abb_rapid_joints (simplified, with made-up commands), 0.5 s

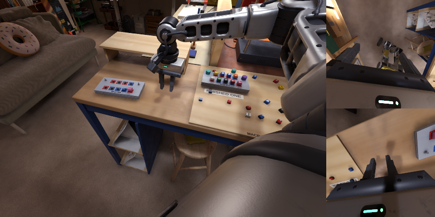R joints 98 58 -108 98 -87 78 -85, 455 -302 78, 1 0 -100, 82 57 1, 29. L joints 152 77 -115 118 -60 115 -118, 290 340 316, 0 0 -100, 30 -96 0, 110. Torso joints 419. Base. Head -34 49. Camera 105 -44 440, 55 -37 -75, -56 -83 0
T_ROB_R: MoveAbsJ [98.2,58.3,-107.9,98.4,-87.4,78.3,-85.3], v10, fine, tool0;
T_ROB_R: g_MoveTo 28.7;
T_ROB_L: MoveAbsJ [152.1,77.2,-114.8,118.2,-60.2,115.3,-118.0], v10, fine, tool0;
T_ROB_L: g_MoveTo 110.0;
Set_torso [419.5];
Set_base [0.0,0.0,0.0];
Set_head [-34.4,48.6];

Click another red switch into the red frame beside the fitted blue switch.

T_ROB_R: MoveAbsJ [100.2,88.2,-107.9,116.6,-93.4,83.0,-86.7], v400, fine, tool0;
T_ROB_L: MoveAbsJ [152.2,77.1,-114.7,118.2,-60.1,115.3,-118.0], v10, fine, tool0;
